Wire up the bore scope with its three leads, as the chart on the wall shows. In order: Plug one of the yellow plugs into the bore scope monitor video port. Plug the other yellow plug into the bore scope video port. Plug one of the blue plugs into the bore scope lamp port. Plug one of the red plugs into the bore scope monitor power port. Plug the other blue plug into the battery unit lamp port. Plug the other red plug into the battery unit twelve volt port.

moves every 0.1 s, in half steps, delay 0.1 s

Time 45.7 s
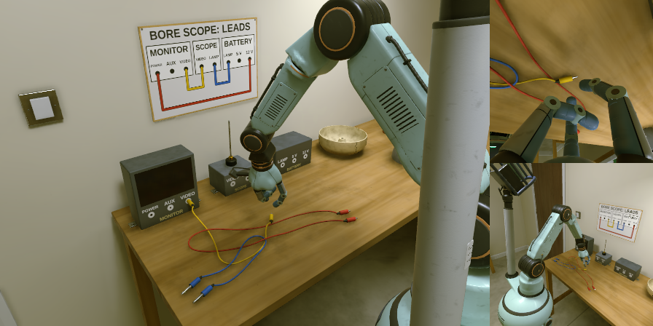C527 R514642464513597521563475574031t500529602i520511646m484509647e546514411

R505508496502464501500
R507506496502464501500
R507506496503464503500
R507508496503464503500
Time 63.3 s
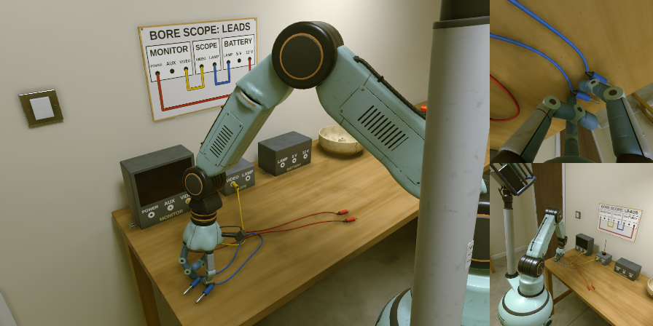C527 R470654406492599486450484415030t500528602i519511648m484510648e525523397

Ri503501498
Ri492495499m508495500
Ri489493498m514492494
Rm514492493
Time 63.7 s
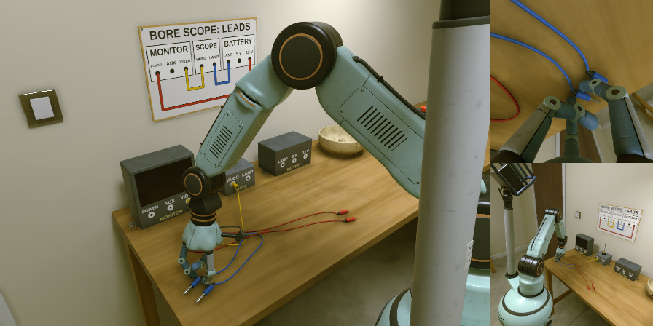C527 R469654406492599486450484415029t500528602i519511646m485509647e525523397

Ri488493495m515491490
Ri487493494m515492489
Ri487495494m515493489
Rt500500499i488498495m515496490
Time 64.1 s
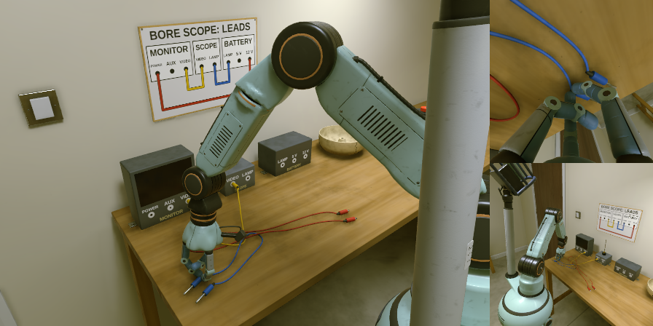C527 R469654406492599486450484415013t500528603i510502644m494500642e525523397

Rt500500498m515498490
Ri489500496
hold
hold
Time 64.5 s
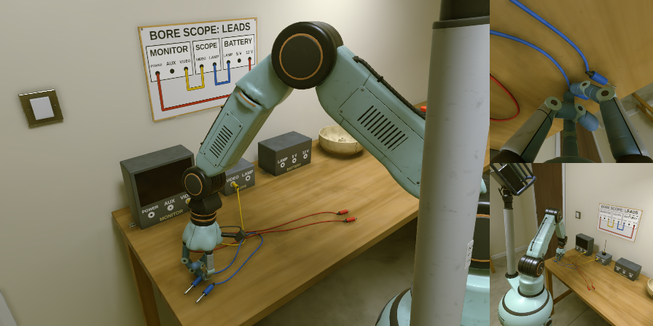C527 R469654406492599486450484415013t500528601i510501644m494499642e525523397

R502474499500502500500
R503450503500504500500
R514450519500516500500
R525464537500528500500
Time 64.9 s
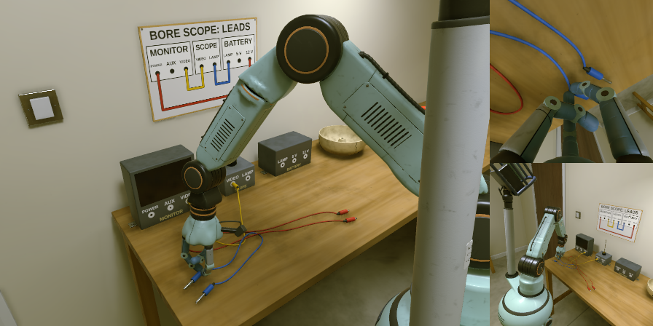C527 R470649406491599486449484416013t500528601i510501644m494499642e528520396

R528480548502534499500
R529492550502538499500
R530498548499538498500
R530496548500538500500
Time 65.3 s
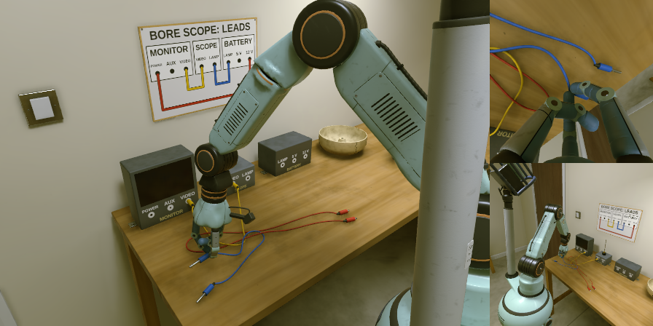C527 R475644415488599490430485431013t500528600i510501644m494499642e534515398

R530496548502536499500
R530496548502536499500
R530498548502538499500
R530498548502538499500
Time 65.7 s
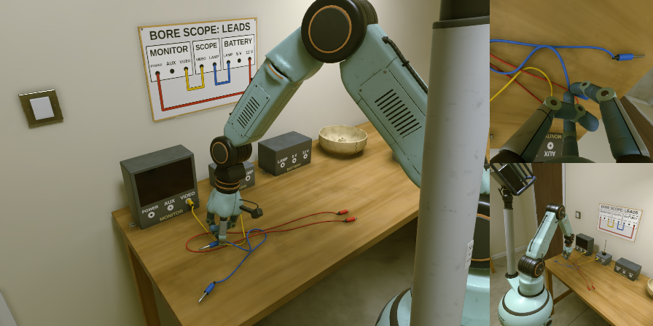C527 R482643426486599494413485453013t500528600i510501644m494499642e539514401

R530496548502536499500
R528496548502536499500
R528498548502538499500
R530498548502538499500
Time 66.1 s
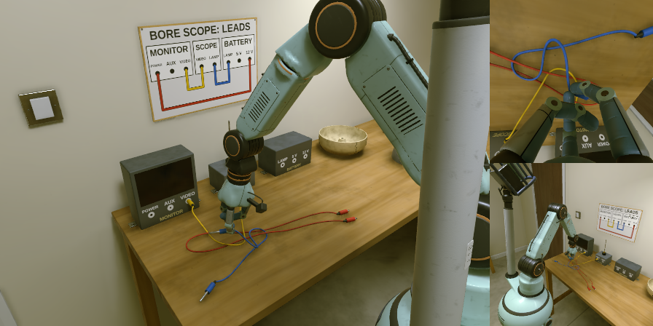C527 R488642437485599499403486479013t500528601i510501644m494499642e542513404

R530496548502536499500
R530496548502536499500
R530496548502538499500
R527498546500536500500
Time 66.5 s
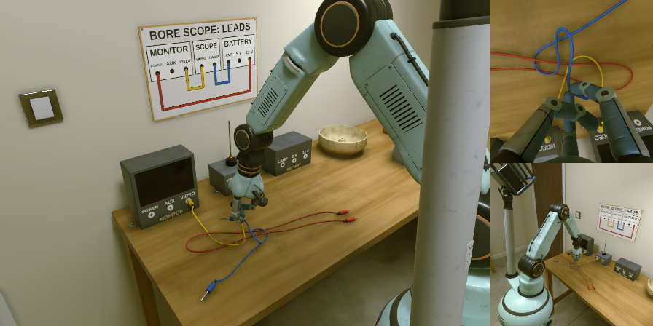C527 R495641449486599505402486511013t500528600i510501644m494499642e546512408

R528498548500536500500
R530496550502538499500
R530496548502538499500
R527498546502538499500
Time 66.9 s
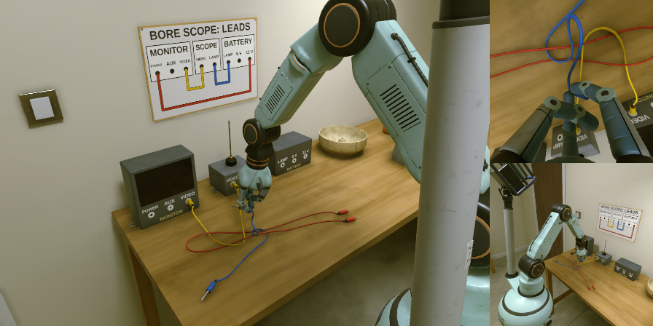C527 R501641458488599509407486535013t500528601i510501644m494499642e548513411

R528498548502538499500
R528496548502536499500
R529496550502536499500
R523498554502536499500
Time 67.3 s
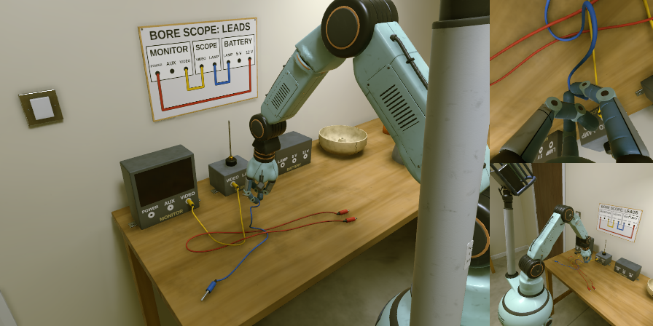C527 R507640469491599512421486560013t500528600i510501644m494499642e550514414

R505506569502532499500
R485512581502526499500
R474516572502516499500
R471514552
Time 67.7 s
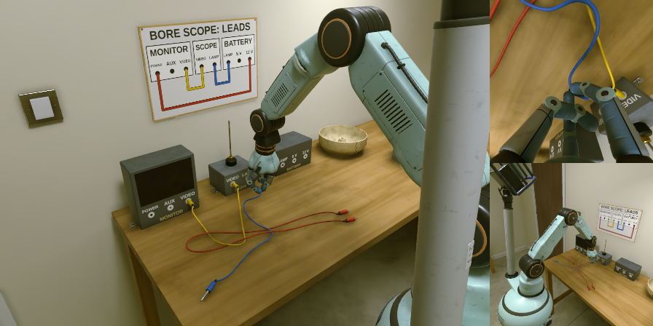C527 R509641484495599515438485577013t500528600i510501644m494499642e549521421

R480508526
R492502508
hold
hold
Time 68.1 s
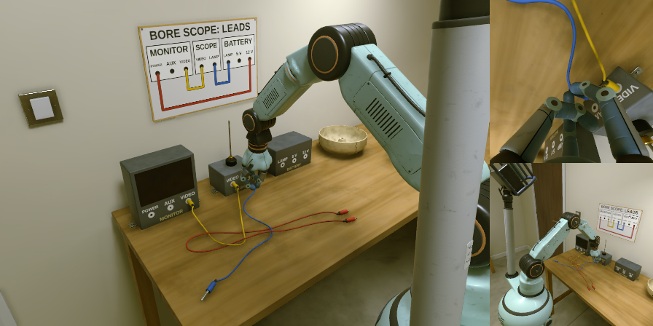C527 R504643491496599516440485578013t500528601i510501644m494499642e546527425

R513500509501500502500
R524502518
R521506523501498502500
R509508525
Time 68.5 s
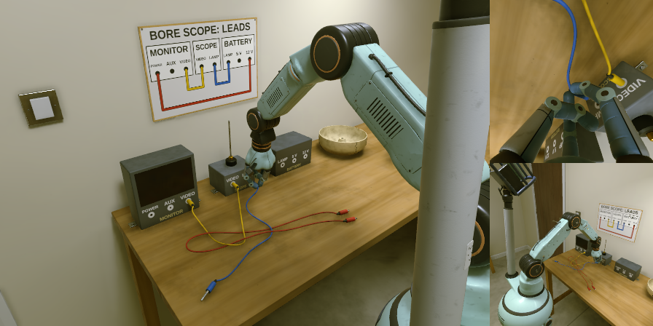C527 R508644494494599516439484578013t500528600i510501644m494499642e548527427

R502508522
R500508516
R499506511
R496504509
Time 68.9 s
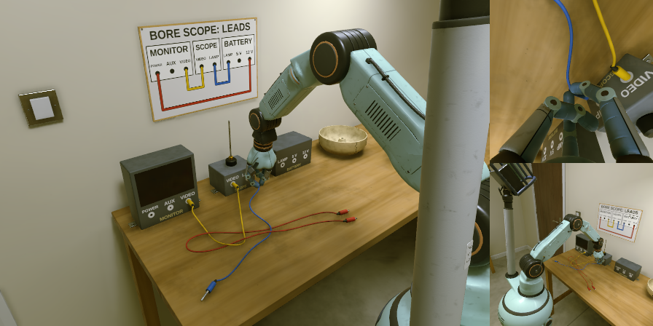C527 R508645498494599516439484578013t500528601i510501644m494499642e548530429

R496502507
R495500505
hold
R498500501
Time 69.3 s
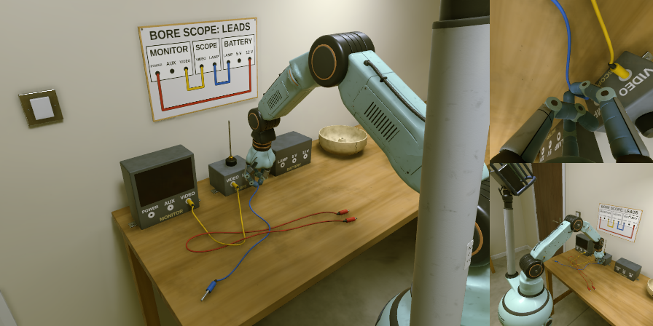C527 R507646500494599516439484578013t500528600i510501644m494499642e547531430

hold
hold
R494500510502500501500
R488500518504502505500
R487502520506502507500
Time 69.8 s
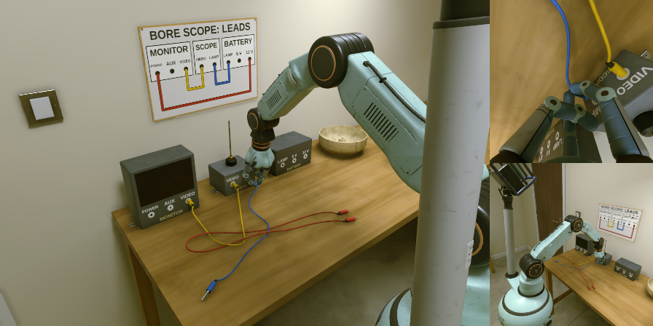C527 R506646501493598517439483578013t500528600i510500644m494498642e547532430

R486500523508500506500
R484502523
R482502526t500500499
R479502531i490507498m514504493
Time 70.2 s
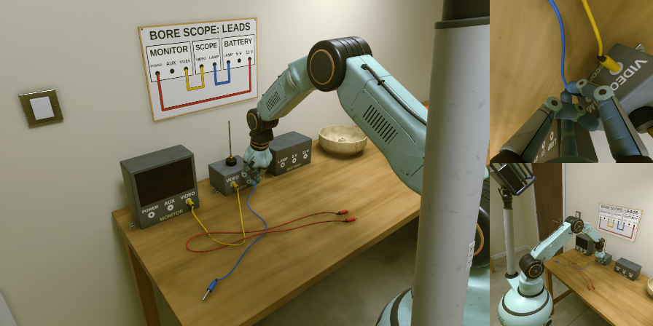C527 R504646505491598520440479577018t500528600i510492642m494492640e546535432

R479500531i490511500m513507495
R485502521i491512500
Rt500500501i488510499m515506493
R497500505t500500502
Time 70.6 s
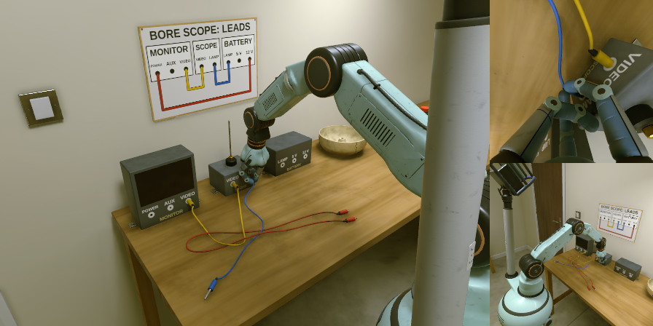C527 R502646507491598519440479577019t500528600i510491641m494491639e545537433

R505500495
R510498485502502501500
R512498482
R509500487
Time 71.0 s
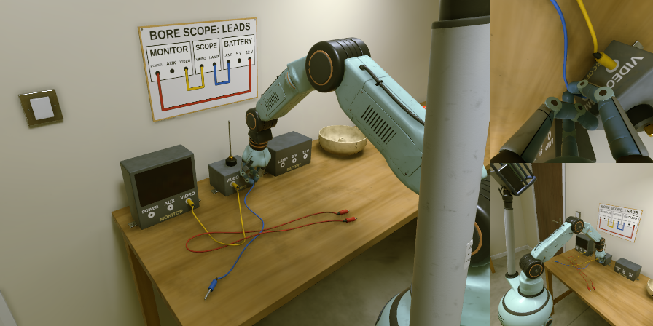C527 R503646505490597521441477577013t500528602i509499644m494499642e546534431

Rt500500498
Ri489498495m516496489
Rt500500499i488497494
Ri505504499m495504501
Rt500500501i507504499m492504499
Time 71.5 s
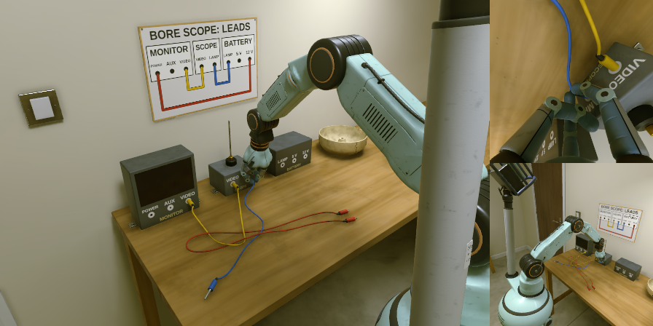C527 R504646504490597521441477577013t500528600i509503645m494501643e547533431

Rt500500501i508504499
Rt500500502i508504499m490505501
Rt500500502i508506502m493506504
Ri505504502m496505504
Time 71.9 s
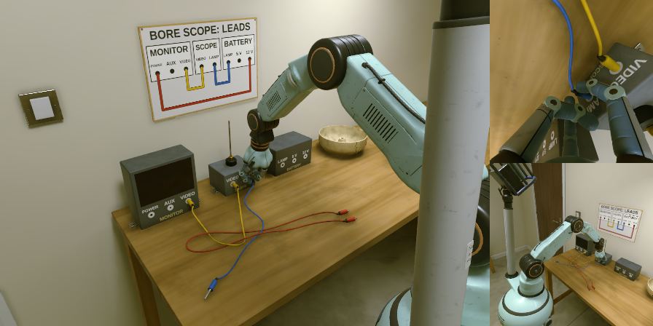C527 R504646504490597521441477577026t500528602i517508643m485506642e547533431

Rt500500498i502503502m500503503
Ri499501502
hold
hold
R510480485
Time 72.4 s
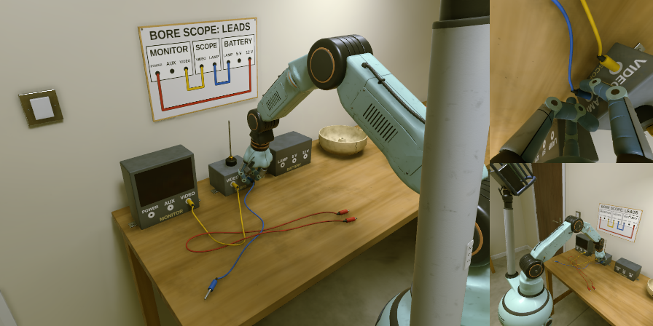C527 R504646504490597521441477577031t500528600i520512647m483510646e547533431

R525462470500504500500t500500501
R538466465500518500500t500500502
R544482463500530500500t500500502
R546492464500536500500
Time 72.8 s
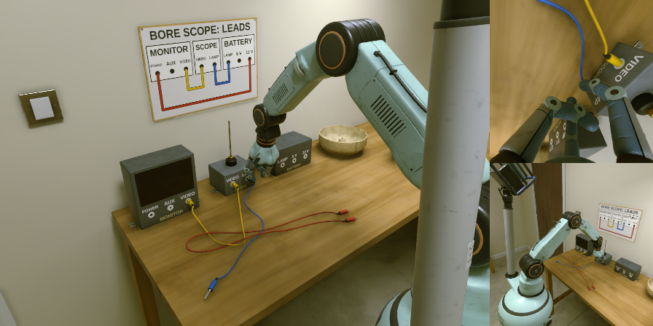C527 R510640498492597522448477582031t500528601i520511647m483510646e550525426

R545498469500538500500
R544500471500538500500
R544500471500538500500
R546500471500538500500
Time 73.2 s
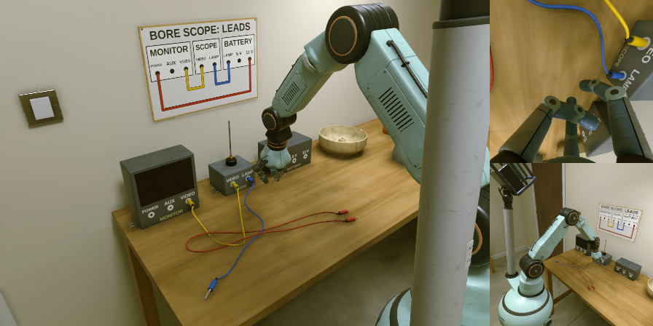C527 R521639491498597524474476593031t500528602i520511647m483510646e553518421

R546500471501540502500
R543500469501540502500
R543500469500538500500
R544500471500538500500
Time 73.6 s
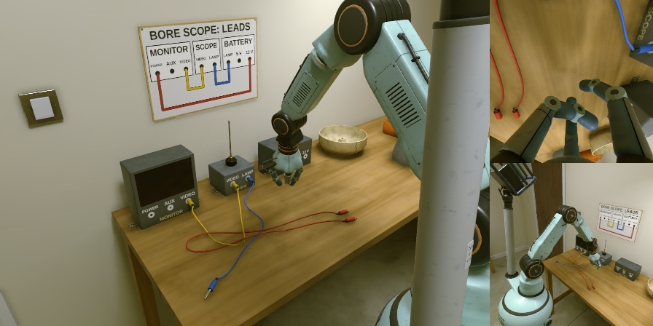C527 R531639484504597525503475597031t500528602i520511647m483510646e556514418

R544500471500538500500
R544500471500538500500
R544500471500538500500
R544500471500538500500
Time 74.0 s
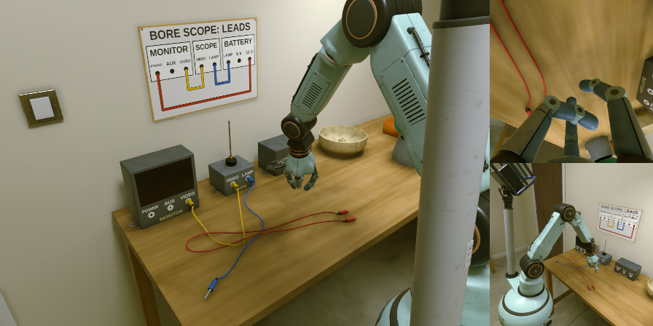C527 R541639477511597523530475592031t500528602i520511647m483510646e559510415

R544500471500538500500
R546500471500540500500
R544500471501538502500
R544500471501538502500
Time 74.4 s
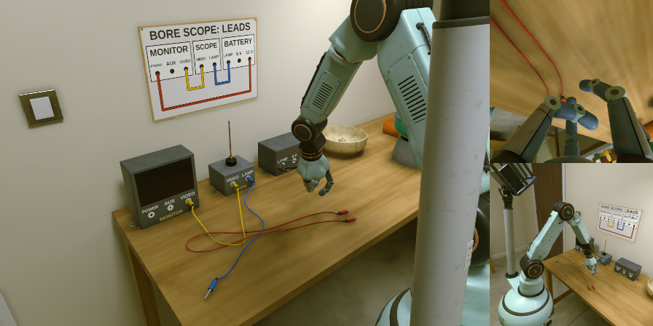C527 R551639471517597520556474579031t500528602i520511647m483510646e562508413

R546500471500538500500
R546500471500538500500
R546500471500538500500
R544500471500538500500
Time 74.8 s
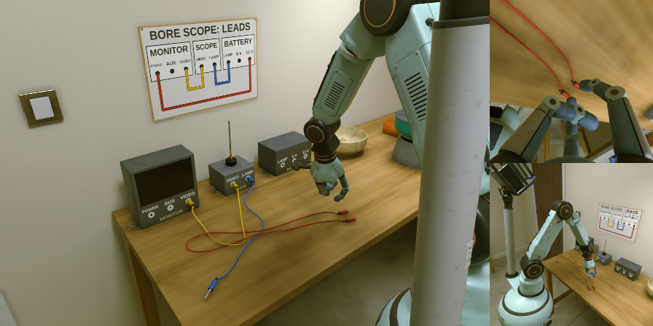C527 R561639464521597515576474559031t500528602i520511647m483510646e565505411

R544500471500538500500
R537498477500532500500
R528500482500524500500
R516500489500514500500
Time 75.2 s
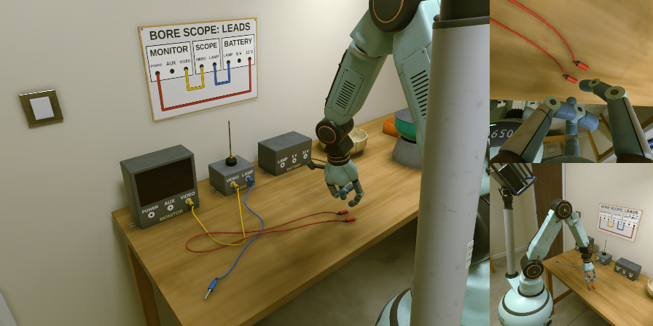C527 R570638459524597510589474537031t500528602i520511647m483510646e568503409

R505500496
hold
hold
R498522499
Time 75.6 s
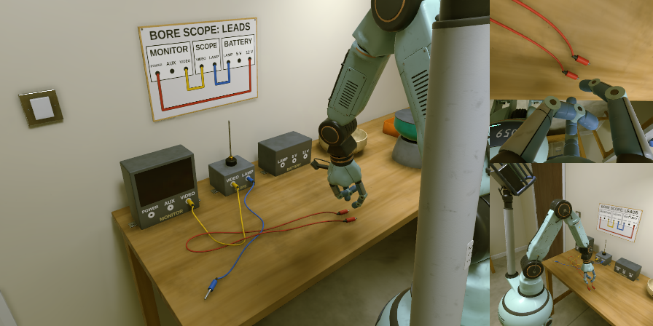C527 R571639458524597509591474534031t500528602i520511647m483510646e569503409

R496546499
R496556499500502500500
R496556499502502499500
R498544499
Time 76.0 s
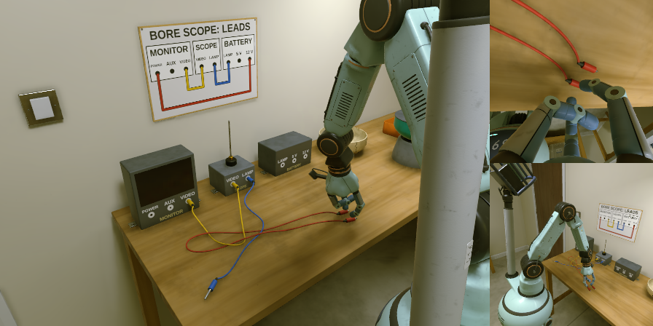C527 R570650457525597509591474533031t500528602i520511647m483510646e565509417

R498530499
R500520500
R500516500
hold
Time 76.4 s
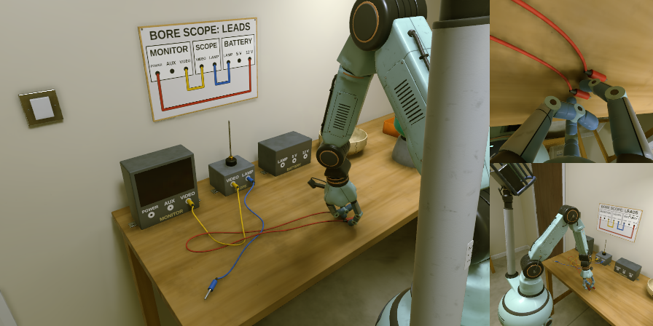C527 R570654457525596509591474533031t500528602i520511647m483510646e564512420

Rm500500501
Ri500499499m500499502
Ri500498499m500498502
Rm501497502
R499502502m499496502
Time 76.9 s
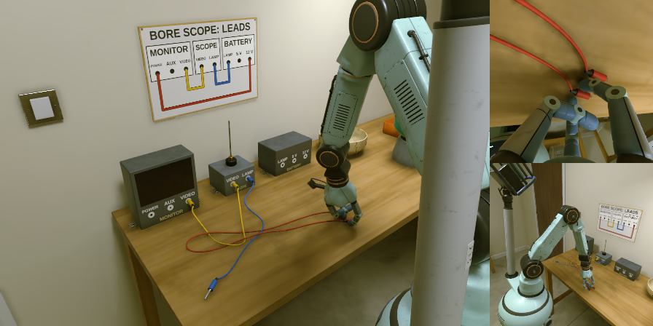C527 R570654457525596509591473533030t500528602i520510646m485510646e564513420

R497498503499500502500i500501500m498496502
Rm497496501
Ri500501501m496496500
Rm497496498
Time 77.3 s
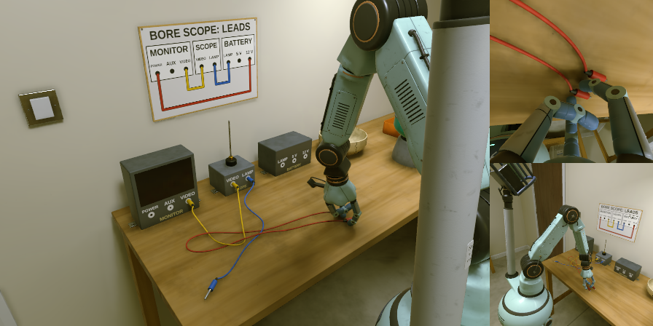C527 R570654457524597508591474533030t500528602i520511646m484509648e564512420

Rm496497497
Ri492495500m497501498
Ri488493497m506500500
Ri487493496m514497496
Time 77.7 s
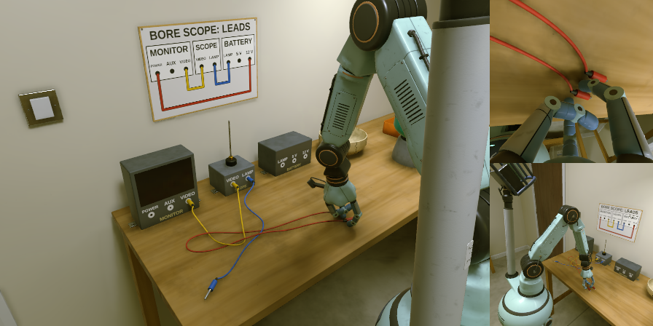C527 R569654457524597508591475533029t500528602i517509647m480507645e564512420

Ri486492494
Ri488493494m514494494
Ri488493493m512494494
Ri486494492m513496494
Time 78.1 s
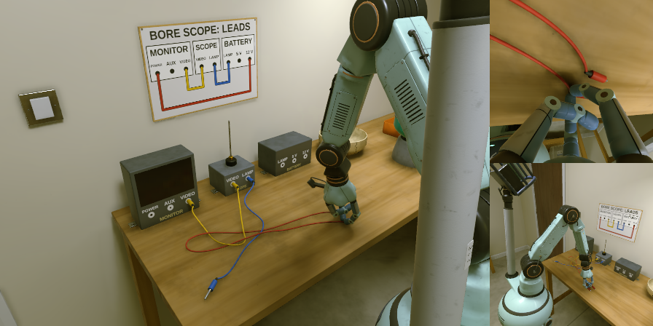C527 R569654457524597508591475533014t500528602i506502643m491503643e564512420

Rt500500499i486496493m512498495
Rt500500498i487498493
hold
hold
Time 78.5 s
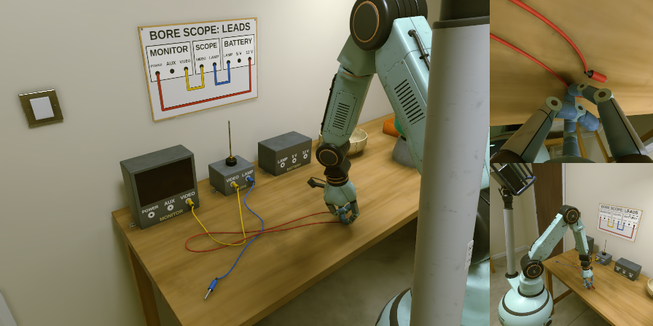C527 R569654457524597508591475533012t500528600i506499644m492501644e564512420

Ri507505499m493505499
Rt500500501i507505500
Ri507504499m493505499
Rt500500502i510506502m490506501
Ri510508504m496504503
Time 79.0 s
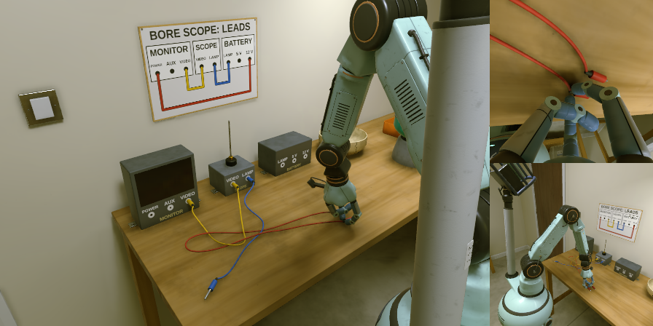C527 R569654457524597508591475533021t500528601i511503643m486505642e564512420

Ri507507504
Rt500500498m502501503
hold
Ri500501500
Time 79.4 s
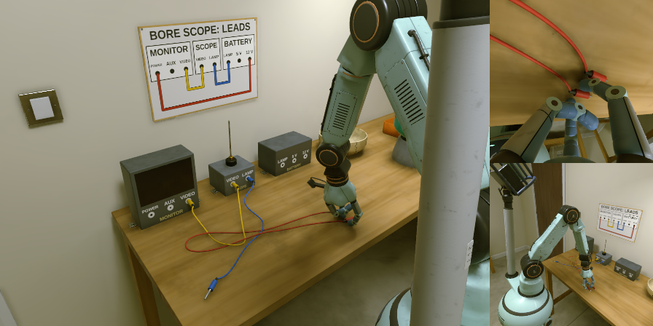C527 R569654457524597508591475533032t500528602i520511646m482509645e564512420

hold
hold
R500500500500498500500t500500501
R500500500500494500500
R499500498500492500500t500500502
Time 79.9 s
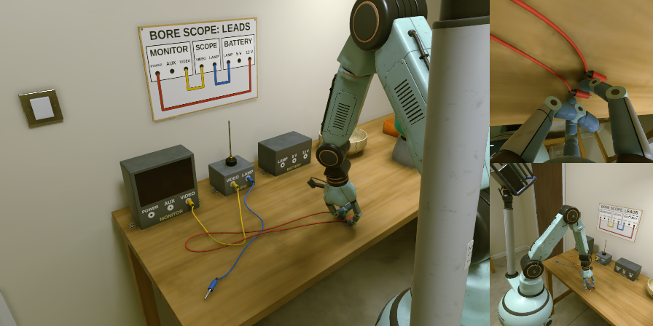C527 R569654457524597509591475534031t500528601i520512646m483509646e564512420

R499500498500492500500
R499500498500492500500
R500498500500492500500
R500498500500492500500
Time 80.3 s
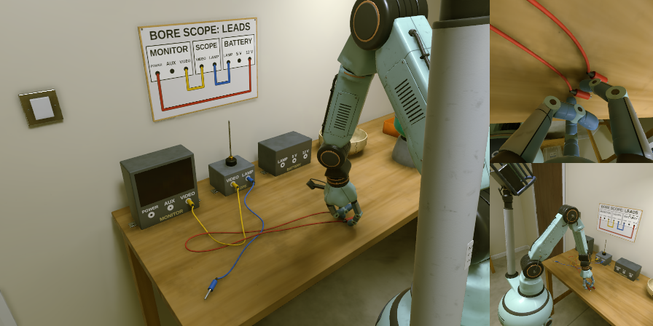C527 R569654457523597510588475540031t500529602i520512646m483509646e564512420

R499500498502492499500
hold
R500500500500498500500
hold
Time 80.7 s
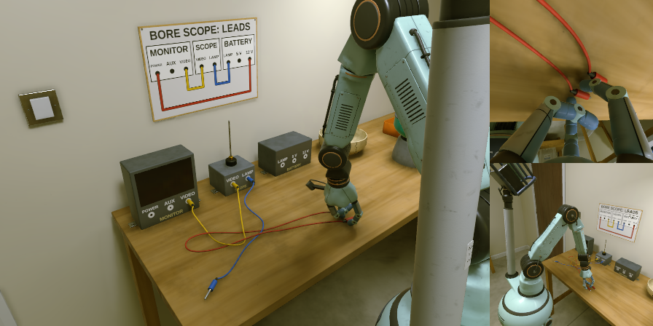C527 R569654457523597512586474544031t500528602i520512646m483509646e564512419

hold
Ri492495500m508496501
Ri489493498m513493495
Ri488493497m514492493
Ri487493494m516491490
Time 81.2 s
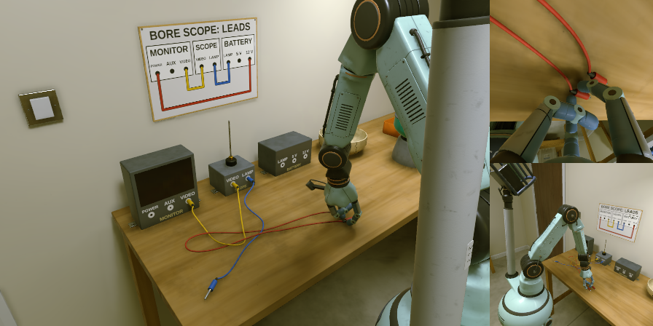C527 R569654457523597512586474544023t500529602i515508647m489507647e564512419

Ri486493493m515492489
Ri485494492m516494489
Ri486496493m515497490
Ri487498494
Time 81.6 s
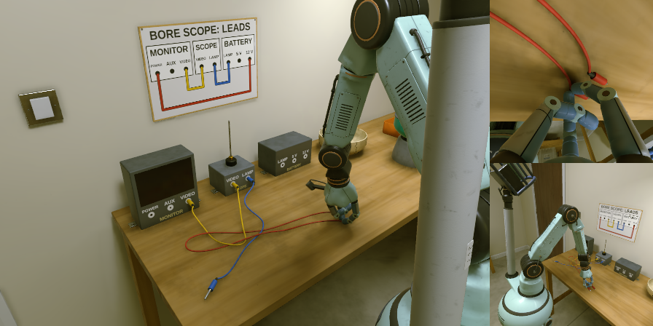C527 R569654457523597512586474544013t500528602i509502644m494498642e564512419

Rt500500498m515499491
hold
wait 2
R498476501
R491452498500496500500
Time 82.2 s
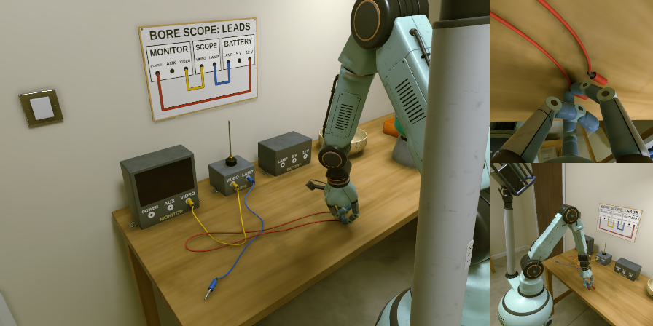C527 R569653457523597512586474544013t500528600i509502644m494498642e564512419

R466450491501486502500
R437462484501474504500
R422482482502468506500
R416494482500466508500
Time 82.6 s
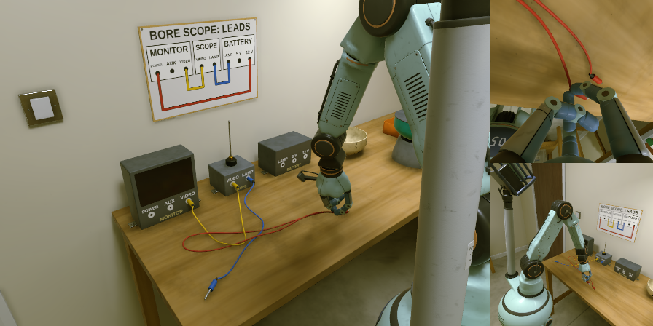C527 R560644455519597516580475555013t500528601i509502644m494498642e564505410

R417498484500466508500
R417498484502464508500
R418498481502464508500
R416498480501464510500
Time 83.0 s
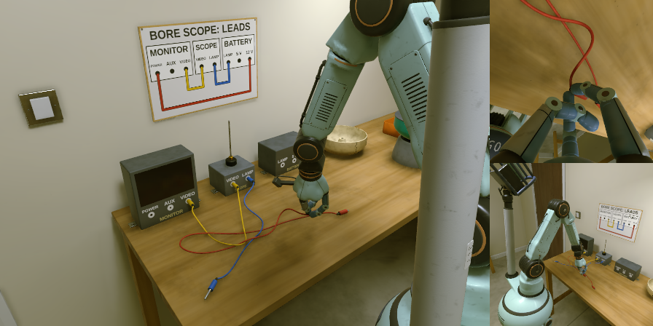C527 R541643451509597521564478574013t500528600i509502644m494498642e559505406

R416500482500464508500
R418500481502466508500
R416498482503464510500
R416498482501464510500
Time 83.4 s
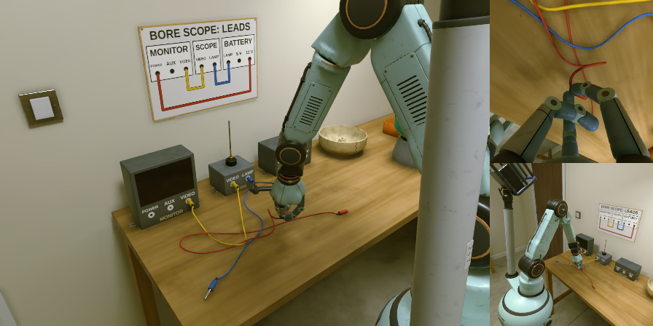C527 R522643447498597523543480588013t500528600i509502644m494498642e554505403

R416500482500466508500
R416500482502466508500
R416498482502464508500
R416498482500464508500
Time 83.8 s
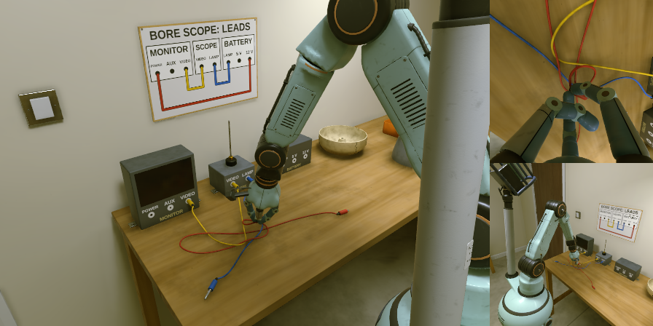C527 R503643443486597522519481596013t500528601i509502644m494498642e549507402

R416498482500464508500
R418500481503464510500
R419498483503464510500
R417498484502464508500
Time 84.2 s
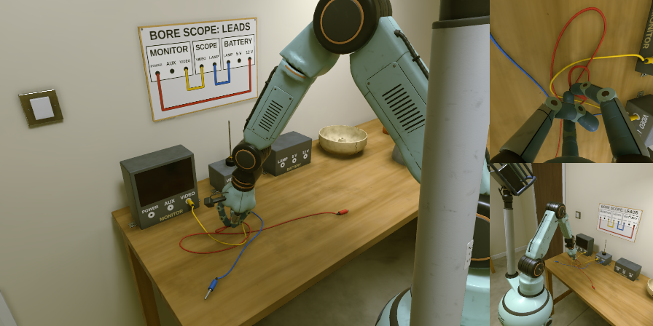C527 R482642439474595517490480597013t500528600i509502644m494498642e542511401

R414498482502464508500
R416498482500464508500
R416498482500464508500
R415498484503464510500
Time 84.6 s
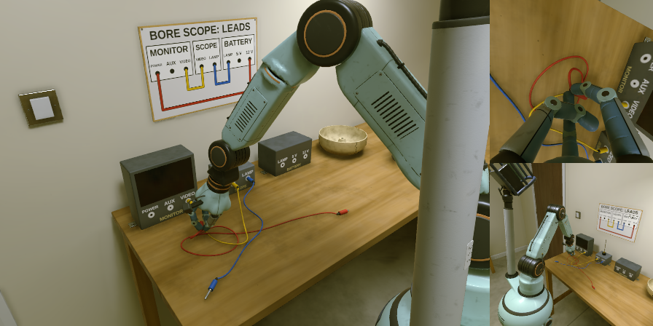C527 R466642435467594510468479592013t500528601i509502644m494498642e536515402

R411498487503464510500
R411500494502466508500
R411506516502472508500
R417512538502478506500
